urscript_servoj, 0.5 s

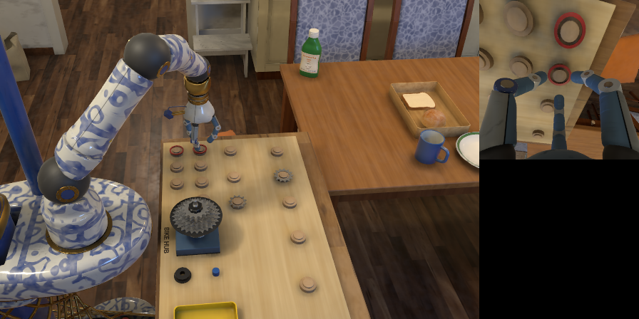R joints -17 37 40 103 -30 51 0, 375 333 58, 0 -1 -100, 33 94 -1, 42, tips 0 -29 147, 25 14 147, -25 15 146. Torso joints 528. Base. Camera 353 -826 995, 9 75 -66, 99 -11 1
servoj([-0.2885, 0.6499, 0.7024, 1.8042, -0.5305, 0.8974, 0.0036])
rq_move(179)
set_thumb([0.000, -0.029, 0.147])
set_index([0.025, 0.014, 0.147])
set_middle([-0.025, 0.015, 0.146])
set_torso([0.528])
set_base([0.000, 0.000, 0.0000])

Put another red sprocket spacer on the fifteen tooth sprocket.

servoj([-0.3102, 0.6828, 0.6719, 1.8241, -0.5616, 0.8417, 0.0287])
rq_move(193)
set_thumb([0.000, -0.024, 0.147])
set_index([0.021, 0.012, 0.147])
set_middle([-0.021, 0.013, 0.146])
set_base([0.000, 0.000, -0.0001])
